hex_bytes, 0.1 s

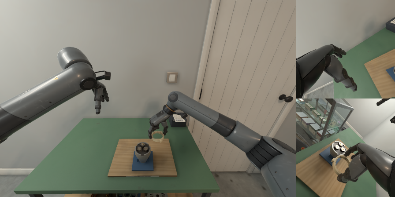R 51 414 457, 0 100 0, -98 0 -19, 42, tips 16 6 124, 27 87 125, 6 44 64, -13 42 57. L -215 225 441, 0 100 0, 12 0 -99, 96, tips 17 13 122, 29 -106 123, 6 -107 125, -18 -107 121. Base. Camera 563, 0 40 92, 100 0 0

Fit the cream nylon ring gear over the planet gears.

8698C47E47E58078DFB5A800800800800800800800800800800800800800800800800800800000800800800800800800800800800800800800800800800
